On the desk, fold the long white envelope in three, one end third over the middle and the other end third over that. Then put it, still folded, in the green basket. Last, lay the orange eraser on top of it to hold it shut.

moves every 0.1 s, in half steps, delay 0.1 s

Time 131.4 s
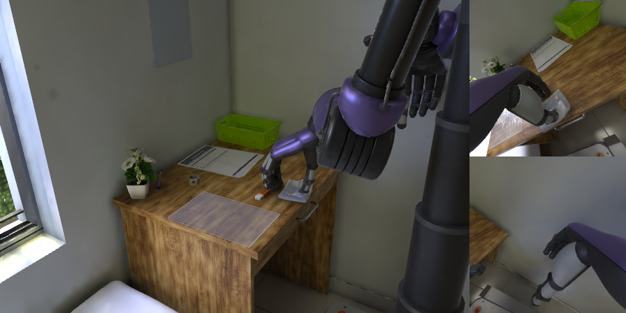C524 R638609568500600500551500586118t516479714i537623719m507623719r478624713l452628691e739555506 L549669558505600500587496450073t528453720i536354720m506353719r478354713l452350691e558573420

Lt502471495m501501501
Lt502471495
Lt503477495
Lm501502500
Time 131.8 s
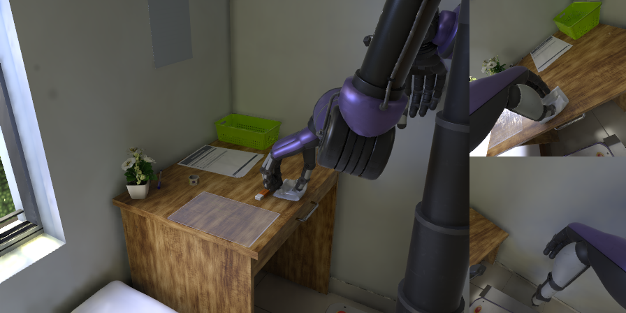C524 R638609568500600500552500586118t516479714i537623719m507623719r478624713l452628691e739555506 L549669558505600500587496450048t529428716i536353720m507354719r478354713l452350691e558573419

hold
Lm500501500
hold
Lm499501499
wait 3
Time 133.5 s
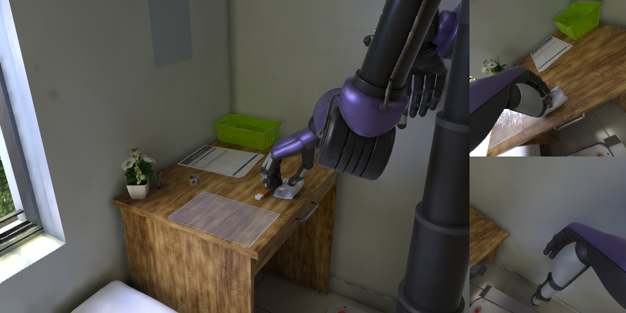C524 R638609568500600500551500586118t516479714i537623719m507623719r478624713l452628691e739555506 L549669558504600500587496450023t535402705i536352720m506354720r478353713l452350691e558573419

L503504497508500514500
L507506494512500521500
L507506494514500527500e512502497
L508506493517500530500e513502500
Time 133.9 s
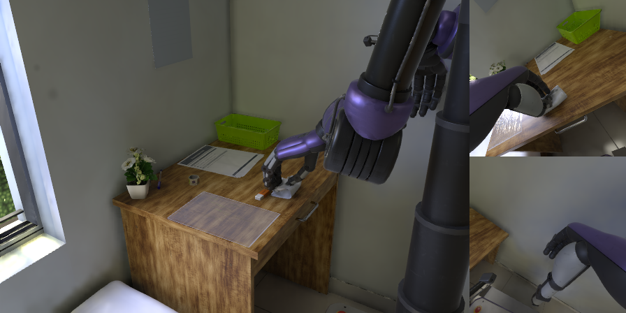C524 R638609568500600500552500586118t516479714i537623719m507623719r478624713l452628691e739555506 L549669558493599507586510450020t535400704i536353720m506354720r478353713l452350691e560574417

L507504496517500528500
L507506496513500523500
L506504498509500516500
L504502499504500507500
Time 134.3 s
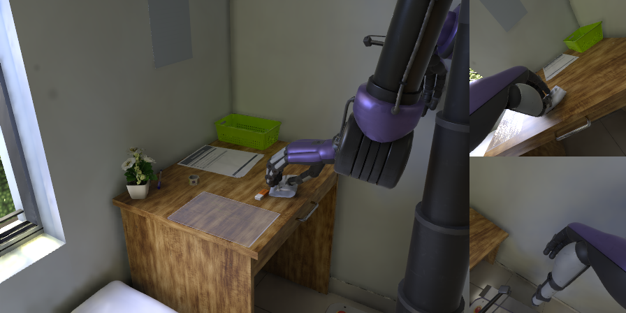C524 R638609568500600500552500586118t516479714i537623719m507623719r478624713l452628691e739555506 L549670558473594518582533453018t535399704i536354720m507354720r478353713l452350691e565575415

hold
hold
hold
L502484499
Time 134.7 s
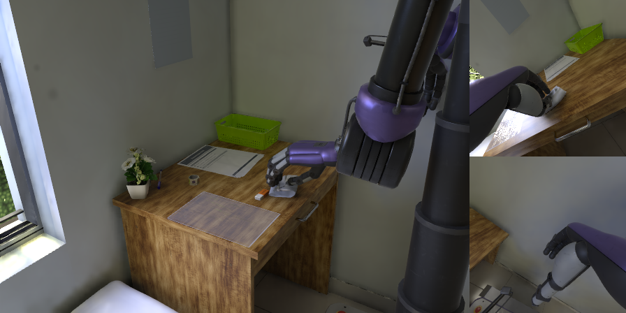C524 R638609568500600500552500586118t516479714i537623719m507623719r478624713l452628691e739555506 L549670558471594519581535453018t535399704i536354720m507354720r478353713l452350691e566575415

L502472499
L503462497
L502458493497502497500e476496495
L504446486493506490500e460496485
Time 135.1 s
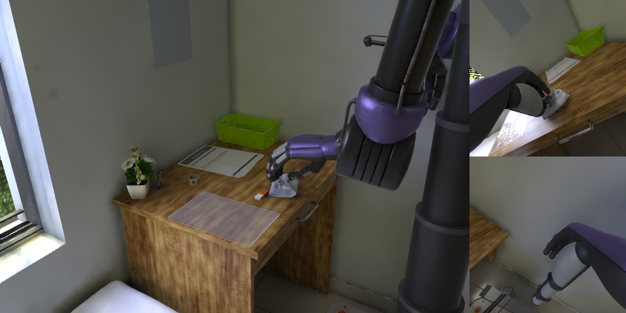C524 R638610568500600500551500586118t516479714i537623719m507623719r478624713l452628691e739555506 L549664558472594519581534453018t535399704i536354720m507354720r478353713l452350691e565576413

L505434480489510482500e452494477
L505430474485514477500e447490476
L505430474483514478500e446488485
L508442477486512481500e453488497
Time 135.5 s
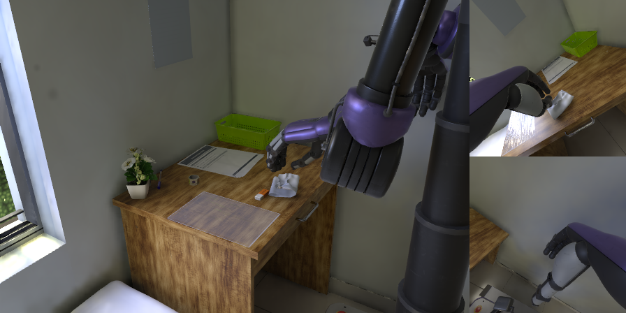C524 R638609568500600500551500586118t516479714i537623719m507623719r478624713l452628691e739555506 L551651553487598512581518444018t535399704i536354720m507355720r478353713l452350691e557575406

L508456483490508486500
L504476491494504493500
hold
hold
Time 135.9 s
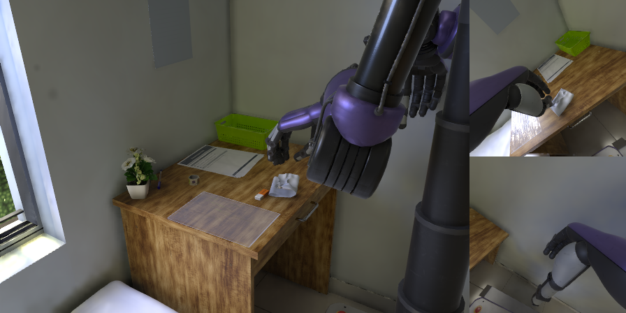C524 R638610568500600500551500586118t516479714i537623719m507623719r478624713l452628691e739555506 L552643550496600507578507438018t535399704i536354720m507355720r478353713l452350691e551573403

L504500499
Lt491534514i500504500m500505500r500504500l500503500
L502502499501500502500r500505500l500504500
L502504501501498502500i500504500m500506500r500505500l500504500
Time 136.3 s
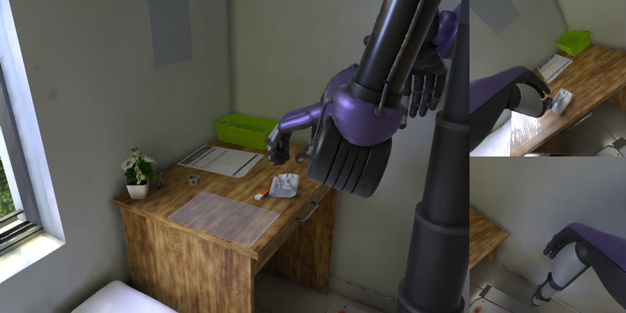C524 R638610568500600500551500586118t516479714i537623719m507623719r478624713l452628691e739555506 L552643550496600507579507439032t530415712i536356720m507357720r478355713l452352691e551573404

L502504501501496504500i500505500m500506500r500505500l500504500
L501502502i500505500m500506500r500505500l500504500
L503504503504496505500t500501500i500505499m500506499r500505500l500504500
L502506506504494507500t500504500i500505500m500506500r500505500l500504500
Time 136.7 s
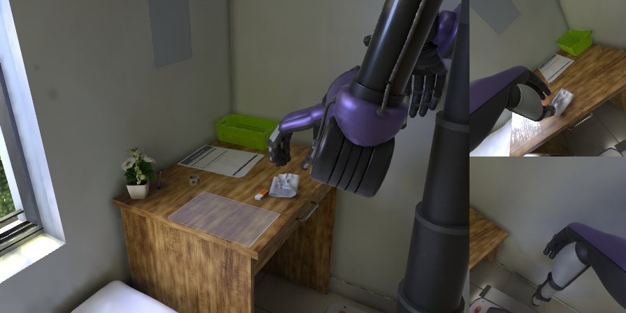C524 R638610568500600500552500586118t516479714i537623719m507623719r478624713l452628691e739555506 L552644551493600507580510440043t526433718i536362720m507365720r478362713l452357691e552574405

L502508506504494507500i501505500m500506500r500505500l500504500
L500508506504494507500t500504500i501505500m500505500r500505500l500504500
L502508508504494507500t500504500i500505500m500506500r500505500l500504500
L502510506504494507500t500504500i500505500m500506500r500505500l500504500
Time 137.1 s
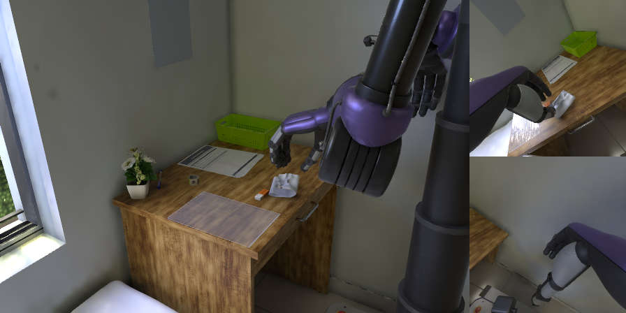C524 R638610568500600500552500586118t516479714i537623719m507623719r478624713l452628691e739555506 L551646552488599510582516445040t526437718i537368719m507371719r478368713l452362691e556574406

L502510506504494507500t500504500i500505500m500505500r500505500l500504500
L502510508505494509500t500504500i500505500m500506500r500505500l500504500
L504508507505494509500i500505500m500505500r500505500l500504500
L502510506504494507500t501503500i500505500m500505500r500505500l500504500
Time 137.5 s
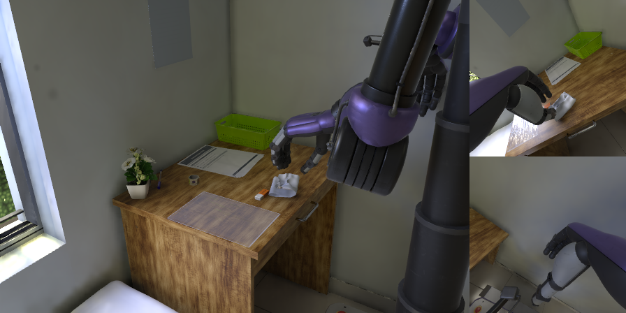C524 R638609568500600500552500586118t516479714i537623719m507623719r478624713l452628691e739555506 L551648555482597512583522450039t526442718i537375719m507379719r478374713l452368691e560575408

L500508508504494507500t501503500i500505500m500505500r500505500l500505500
L500508508504494507500t500503500i500505500m500505500r500505500l500505500
L502508508504494507500t500503500i500505500m500505500r500505500l500505500
L502510506504492507500i500505500m500505500r500505500l500505500
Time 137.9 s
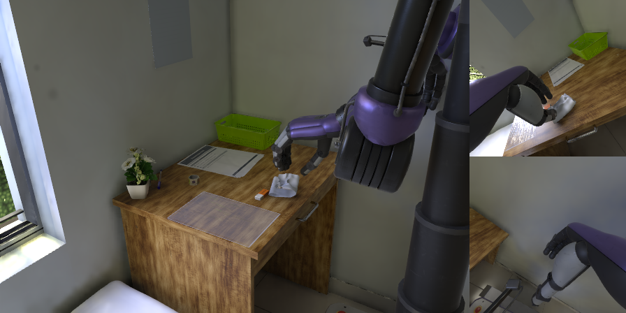C524 R638609568500600500552500586118t516479714i537623719m507623719r478624713l452628691e739555506 L550650556476596514585528455036t526445718i537381719m507385719r478381713l452373691e564576411

L502510508504494507500t500502500i500505500m500505500r500505500l500505500e505496532
L502510508504494507500t500502500i500505500m500506500r500505500l500505500e503496532
L502510508502494508500i500505500m500506500r500505500l500505500e505498532
L502508508502494508500i500505500m500506500r500505500l500506500
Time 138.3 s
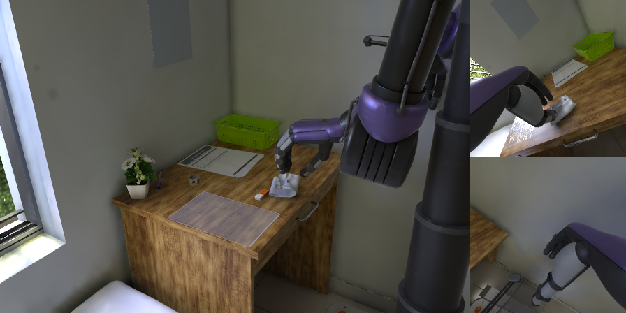C524 R638610568500600500552500586118t516479714i537623719m507623719r478624713l452628691e739555506 L550653558469594516585534460032t526448718i537387719m507392720r478387713l451380691e567575415

L502508508504494507500t500501500i500505500m500506500r500505500l501506500
L502508506504494507500i500505500m500506500r500505500l501506500
L502508506504494505500i500505500m500506500r500505500l500506500e499492534
L502506506504496505500i500505500r500505500l500505500e487490535
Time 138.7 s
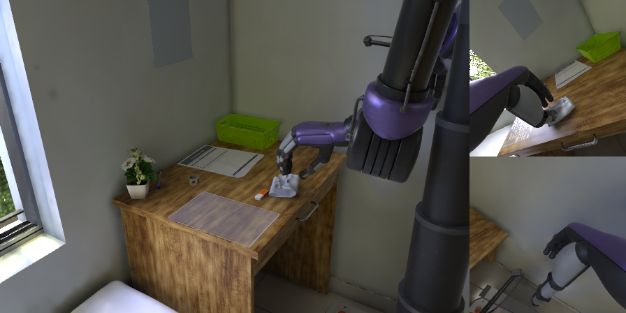C524 R638609568500600500552500586118t516479714i537623719m507623719r478624713l452628691e739555506 L550655560463591517585540466026t526449717i537394720m507400720r478393713l452387691e571576420

L501504504501498504500i500506500r500505500l500506500e482492532
L501504504501498502500i500506500r500505500l500506500e482492530
L501502502501498502500i500506500r500505500l500506500e479492529
L501502502501498502500t501490498i500504498m500503498l500505500e479492527
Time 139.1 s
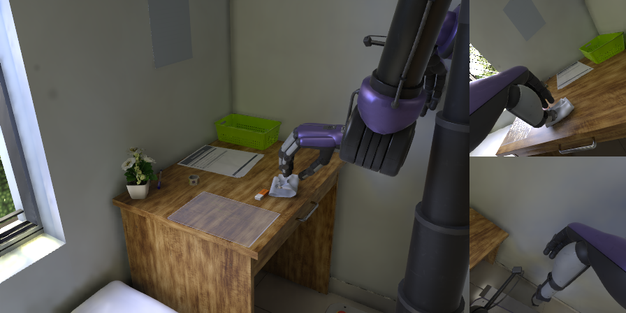C524 R638609568500600500551500586118t516479714i537623719m507623719r478624713l452628691e739555506 L549656562460590518584544469021t526449718i537401720m507403720r478400713l452395691e570574425

L500510500t500495500i500502500m500501500e478492525
L500516500t500495500e480490525
L499520498500500500500t500498501m500499501e487492520
L498520499t500495501
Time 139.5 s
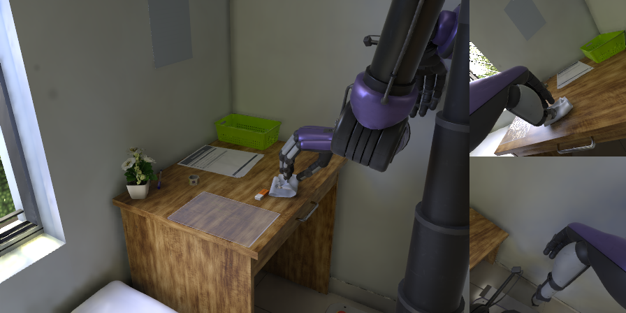C524 R638609568500600500551500586118t516479714i537623719m507623719r478624713l452628691e739555506 L549659562458589518584545470013t526443717i537403720m507404719r478402713l452399691e567573428

L500520500t500495501
L500518500t500494500
L500516500500500500500t500493498i500502499m500501499
L499514498t500496500i500500499m500499500
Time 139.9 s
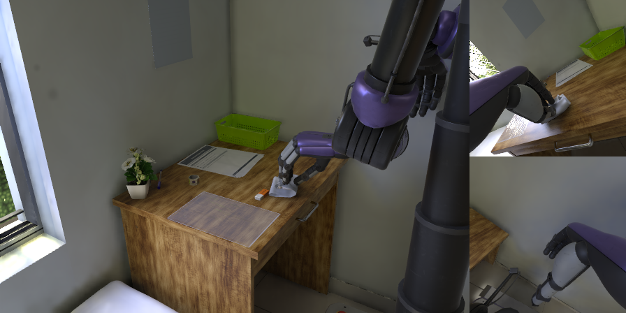C524 R638609568500600500551500586118t516479714i537623719m507623719r478624713l452628691e739555506 L548663562458589518584546470006t527436718i537403720m507404719r478402713l452399691e568573430

L499512498t500498500i500499500m500499500
L499514498
L500514500
L498514499
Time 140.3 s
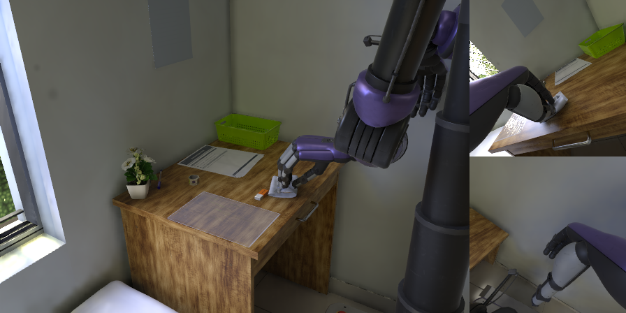C524 R638609568500600500552500586118t516479714i537623719m507623719r478624713l452628691e739555506 L548667562458589518584546470003t527433717i537403720m507403719r478402713l452399691e569573431

L498514499
L498512499
L499510498t499503501
Lt499505502m500502500
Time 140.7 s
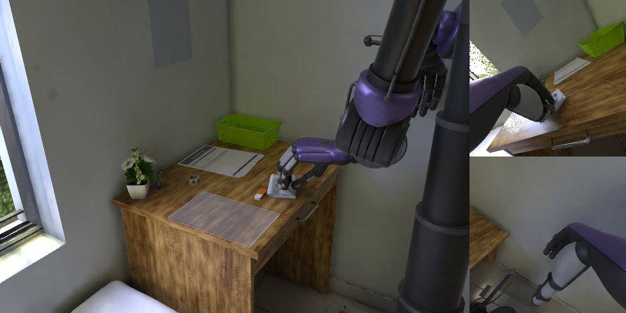C524 R638609568500600500552500586118t516479714i537623719m507623719r478624713l452628691e739555506 L548668562458589518584546470001t527429716i537403720m507402720r478402713l452399691e570573432

hold
Lt500507502i500501500m501502499
L497508497t500508502
L493510498496500493500t500509503
L488512501493500483500t500509503e471494506
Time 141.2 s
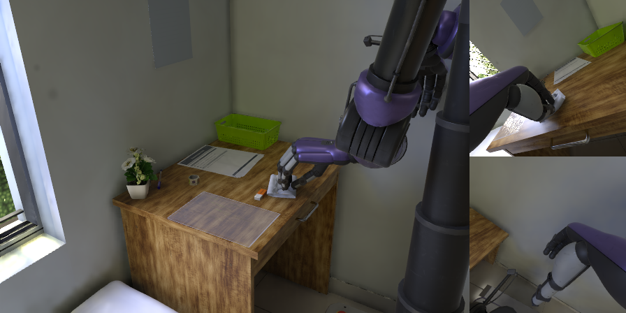C524 R638610568500600500551500586118t516479714i537623719m507623719r478624713l452628691e739555506 L548668562458589518584545470000t526429717i537403720m507403719r478402713l452399691e570573432

L484512503491500476500t500511503e448490509
L484514501490502474500e436484515
L485514500491502476500t500512503i500499500m499500500e435480519
L487514500490500480500t501513503e442480523
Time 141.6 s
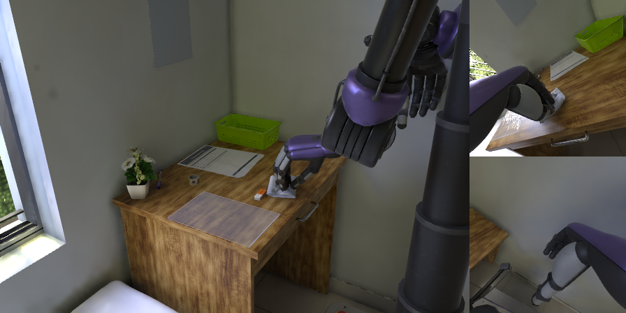C524 R638609567500600500551500586118t516479714i537623719m507623719r478624713l452628691e739555506 L547669563473595513590530468000t526429717i537404719m508404719r478402713l452399691e561571431

L493514498494500487500t501513503e462486521
Lt501513503m500498501
Lt502513503i500497501
Li500496501m500497502
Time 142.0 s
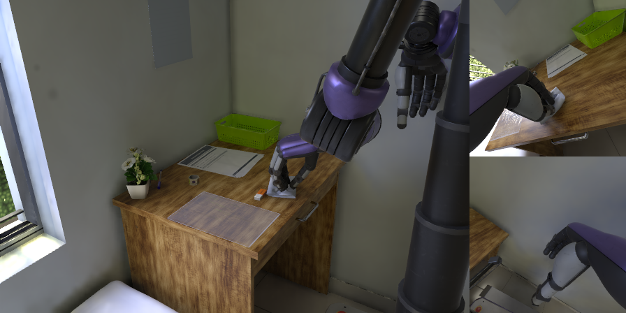C524 R638609568500600500551500586118t516479714i537623719m507623719r478624713l452628691e739555506 L545669564483598509592519467000t525431717i537405719m507405718r478402713l452399691e553569433

Lt502514503
R502500499 Li500493501m500492500r501493499l501493499
Li499493501r502493499l500491500
Lr501493499l500490501
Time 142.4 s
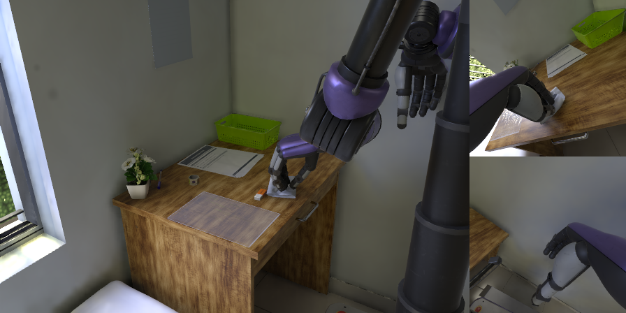C524 R638610568500600500551500586118t516479714i537623719m507623719r478624713l452628691e739555506 L545669563483598509592519467002t526431717i536404718m507402718r479399712l452395691e553569433

Li500493500m500492499r500492499l500488501
L501514496i500493500m500492499r500491500l501489500
Li500493500m500492500r500490501l501490500
Li500493500m500490502r499489501l500490500
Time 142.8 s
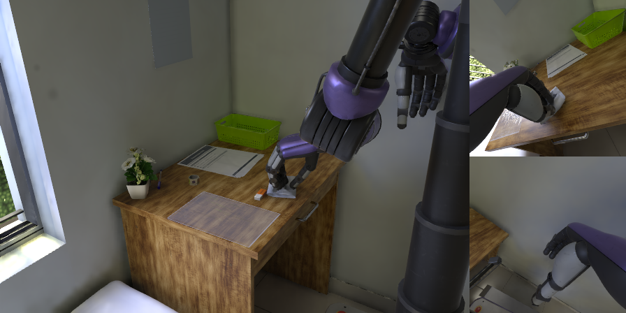C524 R638609568500600500551500586118t516479714i537623719m507623719r478624713l452628691e739555506 L545669563483598509592519467011t526432717i536397718m507392717r479388711l453381692e553569433

Li500493500m500489502r499489501l499490499
Li501492500m500489501r499490501l499493499
Li501490501m500490501
Li501489501
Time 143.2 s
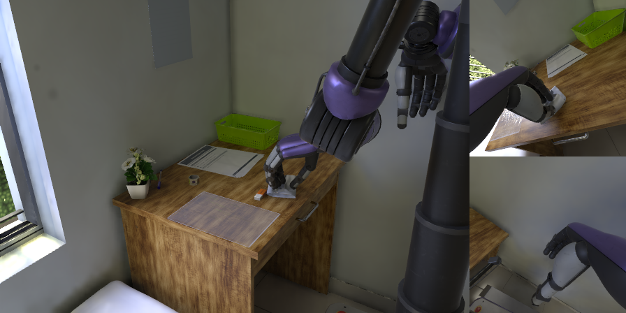C524 R638609568500600500552500586118t516479714i537623719m507623719r478624713l452628691e739555506 L545669563483598509592519467022t526432717i536388718m507379719r478375713l452370691e553569433

Li500489501
Li500492501r500499500
hold
Li500498500
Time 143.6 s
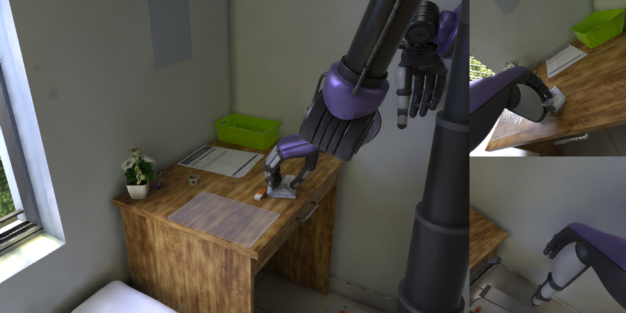C524 R638609568500600500551500586118t516479714i537623719m507623719r478624713l452628691e739555506 L545669563483598509592519467031t526432717i537376719m507374719r478374713l452370691e553569433

Li500503500m500504500r500504500l500504500
Li500508501m500509501r500510500l500512500
hold
Li500509500m500509500r500509500l500508500
Li500506499
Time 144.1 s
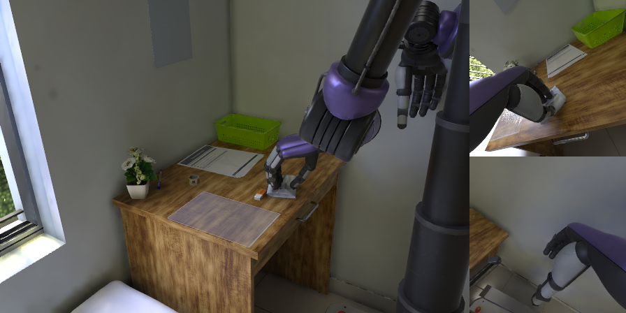C524 R638609568500600500551500586118t516479714i537623719m507623719r478624713l452628691e739555506 L545669563483598509592519467024t526433717i537381721m507382720r478382713l452380691e553569433

hold
hold
hold
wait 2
L499514498496500493500
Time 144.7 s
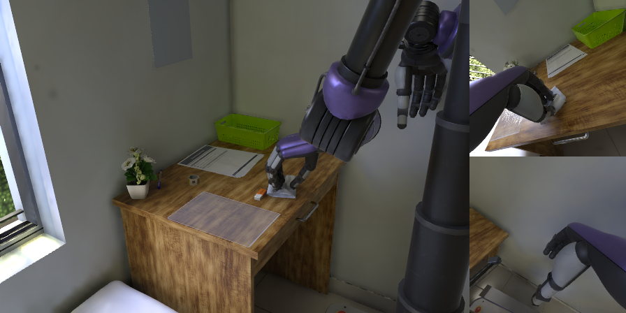C524 R638609568500600500551500586118t516479714i537623719m507623719r478624713l452628691e739555506 L545669563483598509592519467019t526433717i537387720m507387720r478387713l452382691e553569433

L496514499494500485500
L494514500492500481500
L495514497493500483500
L499514496497500488500
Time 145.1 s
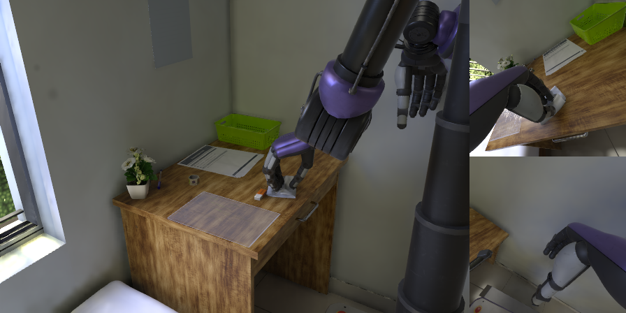C524 R638609568500600500551500586118t516479714i537623719m507623719r478624713l452628691e739555506 L544669564494600505594507466020t526434717i537388719m507387720r478387713l452382691e550568433

hold
hold
hold
Li500492500m500492499r500491500l501486500
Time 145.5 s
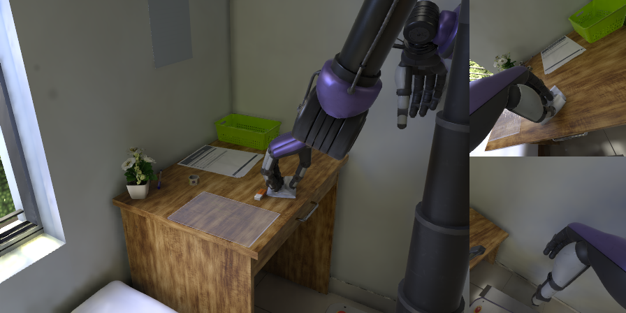C524 R638609568500600500551500586118t516479714i537623719m507623719r478624713l452628691e739555506 L544669564498600504594503466020t526434717i537388719m507387720r478387713l452382691e549568433

Lr501491500
Li499492500m500492499r501491500l501486500
Li500490500m500490500r500490500l500489500
Li500489500m500489500r500489500l500491500
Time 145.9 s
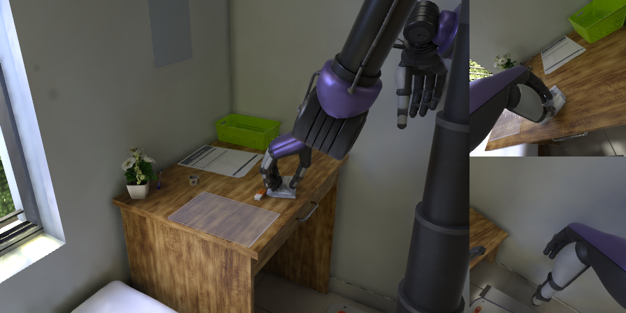C524 R638609568500600500551500586118t516479714i537623719m507623719r478624713l452628691e739555506 L544669564498600504594503466027t526434717i536382719m507379718r479377713l453367691e549568433

Li500489501m500489501r499489500l499492500
Li500488500m500488500r499489500l499495500
Li500488500
Lm500495500
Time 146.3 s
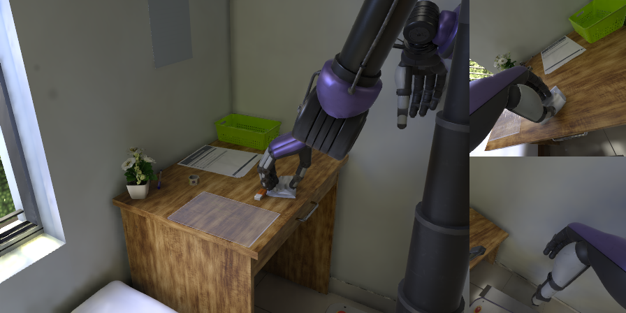C524 R638609568500600500552500586118t516479714i537623719m507623719r478624713l452628691e739555506 L544669564498600504594503466042t526434717i536367719m507364719r478363713l452357691e549568433

Lm500498501
hold
hold
L512512492504500515500
L518510491508500529500
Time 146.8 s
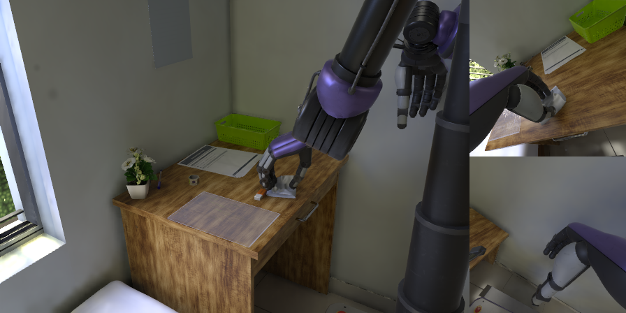C524 R638609568500600500552500586118t516479714i537623719m507623719r478624713l452628691e739555506 L544669564496600504594505466046t527435717i536363719m507362719r478360713l452357691e549568433

L524510489512500534500e532504516
L522510489511500532500e529502521
L515512494506500519500
L507512496
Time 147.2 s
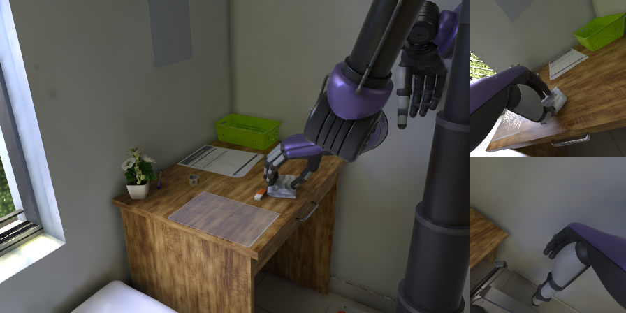C524 R638609568500600500552500586118t516479714i537623719m507623719r478624713l452628691e739555506 L546668563474596513590529468046t527434717i536361719m507361719r478360713l452357691e555569433

hold
hold
L503512495500502500500
Li500507500m500506500r500506500l500506500
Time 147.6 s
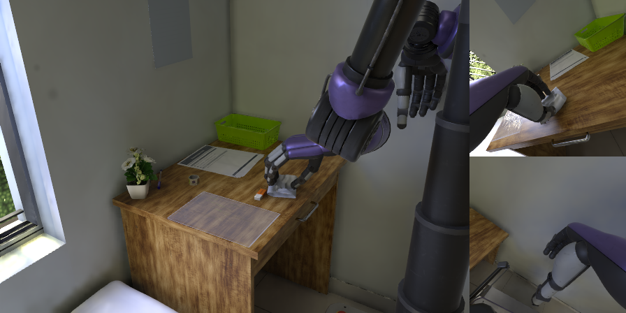C524 R638609568500600500551500586118t516479714i537623719m507623719r478624713l452628691e739555506 L546668563473596512590529468046t527434717i536361719m507361719r478360713l452357691e556570434

L503512497500500500500i502507501m499507502r498508502l498514501
L503512497i502507501m499507502r498508502l498514501
Li501507501m499507502r499509501l499514500
Li500507501m500509501r500511500l500514500
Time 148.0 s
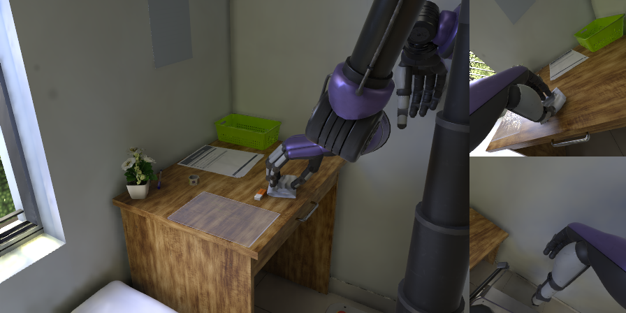C524 R638609568500600500551500586118t516479714i537623719m507623719r478624713l452628691e739555506 L546668563473596513590529468039t527434717i538368720m506368721r476368715l450371692e556570434

Li500507501m500510500r501511500l501513499
Li500507501m501511499r501511499l502511499
Li500508500m501511498r501511499l502508499
Li499510499m501511498r501511498
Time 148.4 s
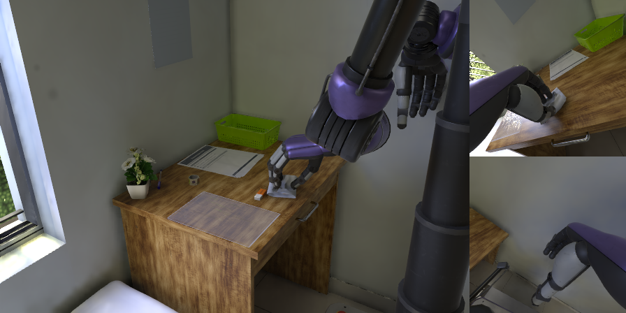C524 R638609568500600500551500586118t516479714i537623719m507623719r478624713l452628691e739555506 L546668563473596513590529468028t527433717i538377721m507381721r477383714l451386691e556570434

Li499511499m500511498r501509499
Li499510499r501505499
Li500508499
Li500505499
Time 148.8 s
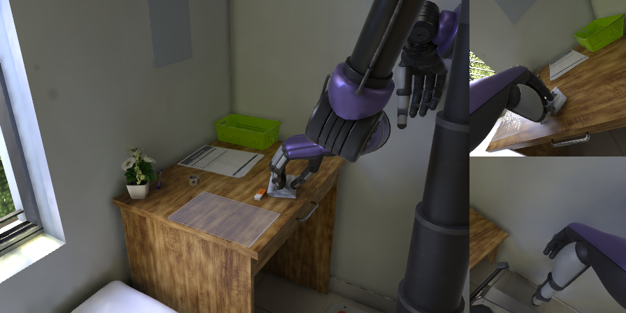C524 R638609568500600500551500586118t516479714i537623719m507623719r478624713l452628691e739555506 L546668563473596513590529468015t527433717i537390720m507394719r478393713l452390691e556570434

hold
L501512498496500495500
L496514499494500485500
L492516500492500479500
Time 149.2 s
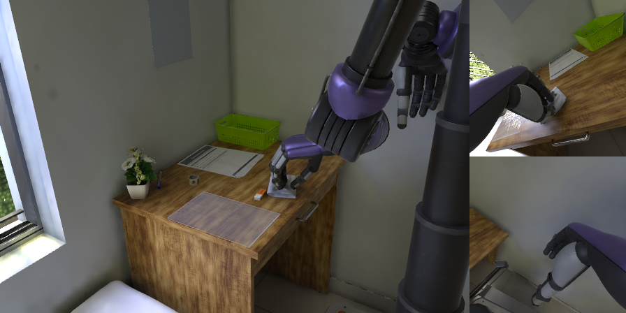C524 R638609568500600500552500586118t516479714i537623719m507623719r478624713l452628691e739555506 L546668563476596511591526467012t527432717i537394719m507394719r478393713l452390691e556570434

L490516501491500476500
L492516500491500478500
L493516498494500479500
L499514496497500488500
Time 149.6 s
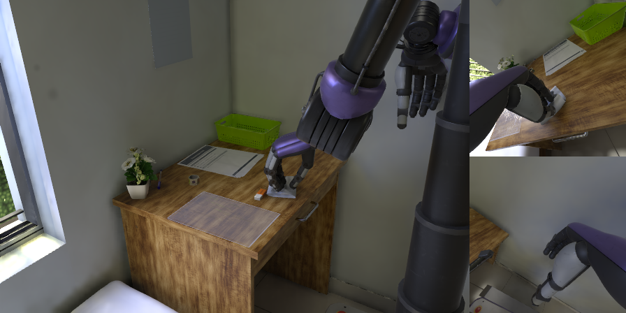C524 R638609568500600500551500586118t516479714i537623719m507623719r478624713l452628691e739555506 L545669564494600505594507466013t526433717i537394719m507394719r478393713l452390691e551568433

L503514495
hold
hold
Li499493500m501492499r501492499l500486501
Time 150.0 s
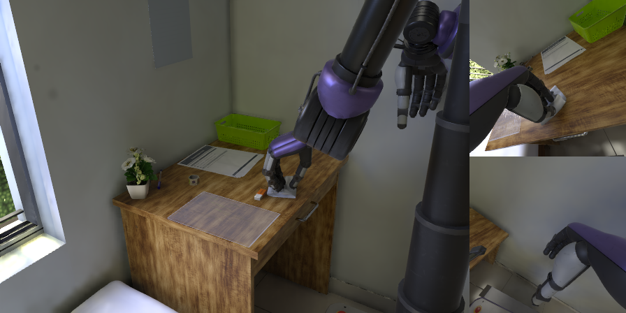C524 R638609568500600500552500586118t516479714i537623719m507623719r478624713l452628691e739555506 L544669564497600504594504466014t526434717i537394719m507395719r478393713l452390691e550568433

L505514494500500500500
Li499493500m500492499r501491500l500486501
Li500493500m500490501r500489501l501486500
Li500492500m500489501r499489501l500486499
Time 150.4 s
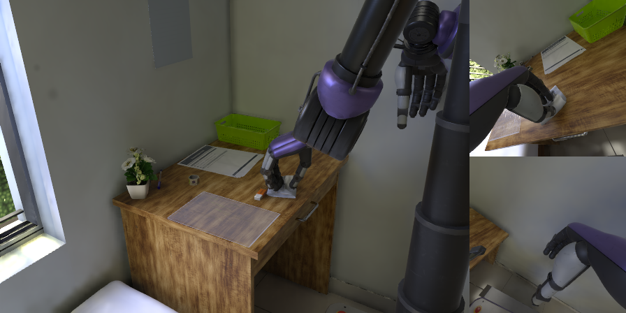C524 R638609568500600500551500586118t516479714i537623719m507623719r478624713l452628691e739555506 L544669564498600504594503466021t527434717i536387719m507387717r479384712l452374692e549568433

Li500491500m500489501r499489501l500489499
Li500490500m500489501r499489500
Li501489500m499489501r500490500
Li501489501m499491501r500493500
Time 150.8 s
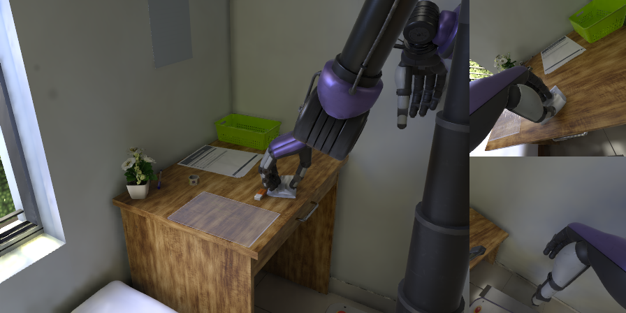C524 R638609568500600500551500586118t516479714i537623719m507623719r478624713l452628691e739555506 L544669564498600504594503466034t527435717i536376719m507372719r478369713l452361691e549568433

Li501491500
hold
Li500497500
hold
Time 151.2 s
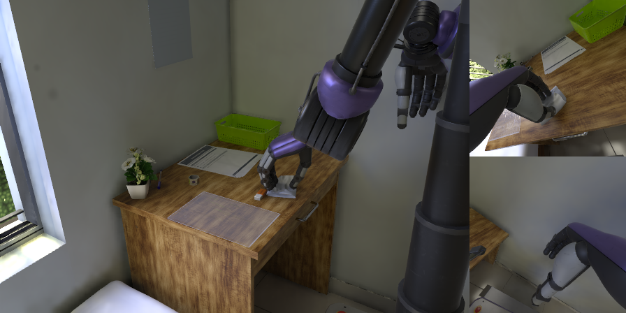C524 R638609568500600500552500586118t516479714i537623719m507623719r478624713l452628691e739555506 L544669564498600504594503466042t526435717i537366719m507367719r478365713l452361691e549568433

hold
L511514488501508502500
L518514482501514502500e480496489
L524514474500520500500
L525512470500522500500
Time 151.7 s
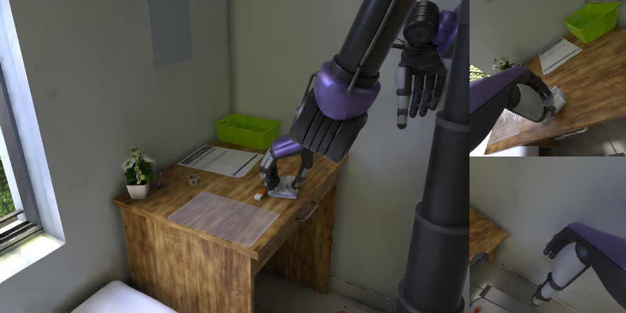C524 R638610568500600500551500586118t516479714i537623719m507623719r478624713l452628691e739555506 L546669562497600504591504460042t528434717i537366719m507366719r478365713l452361691e548568430

L526512469500524500500
L526512469498524501500
L525512470498524501500
L525512472500522500500e467492478
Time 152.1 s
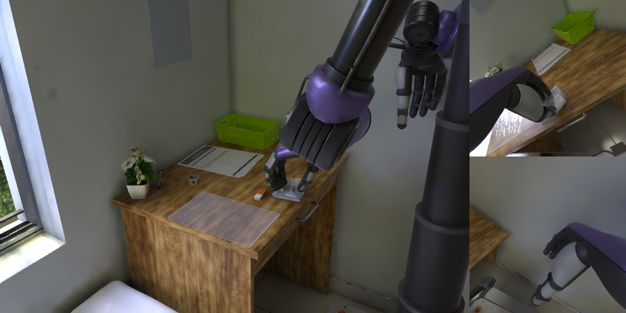C524 R638609568500600500551500586118t516479714i537623719m507623719r478624713l452628691e739555506 L551669557497600505583505444043t529435718i537366719m507366719r478365713l452361691e542568422

L521510473499518498500
L519508478498516499500
L511494486
L506478492
